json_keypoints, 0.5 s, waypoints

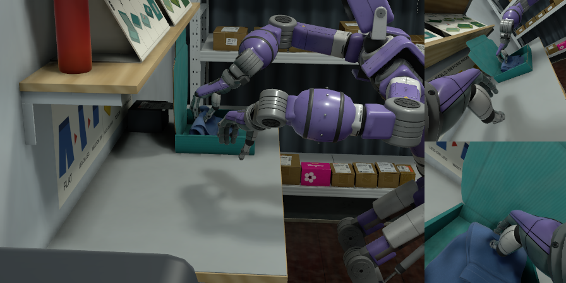R 627 0 63, 16 0 -99, 99 -1 16, 1, tips 18 45 121, 22 62 126, 3 59 125, -13 53 122. L 513 368 108, 24 -28 -93, -47 80 -36, 45, tips 15 -17 125, 21 -77 126, 4 -77 126, -13 -77 122. Base. Camera 468 1906 655, 6 -94 -33, -100 -7 1
{"right": {"points": [607.7, -0.1, 181.5, 616.4, 0.5, 61.3, 636.8, 0.3, 64.6], "thumb": [18.4, 44.9, 121.0], "index": [21.9, 62.0, 126.4], "middle": [3.2, 59.3, 125.4], "ring": [-12.9, 53.2, 122.1]}, "left": {"points": [483.9, 401.3, 219.5, 497.1, 394.2, 96.0, 528.0, 341.8, 119.6], "thumb": [14.9, -16.6, 124.6], "index": [21.4, -76.8, 125.7], "middle": [3.7, -76.9, 125.7], "ring": [-12.6, -77.4, 121.6]}, "base": [0.0, 0.0, 0.000]}

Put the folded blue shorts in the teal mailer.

{"right": {"points": [610.3, 4.1, 154.9, 629.7, 3.9, 36.1, 649.1, 3.8, 40.9], "thumb": [20.8, 77.4, 100.8], "index": [19.2, 31.8, 112.0], "middle": [4.2, 46.2, 119.0], "ring": [-12.8, 52.4, 121.8]}, "left": {"points": [483.7, 401.2, 219.7, 496.9, 394.1, 96.2, 527.8, 341.6, 119.8], "thumb": [15.0, -16.4, 124.6], "index": [21.4, -76.3, 125.7], "middle": [3.7, -76.3, 125.7], "ring": [-12.5, -77.0, 121.7]}, "base": [0.1, 0.2, 0.000]}
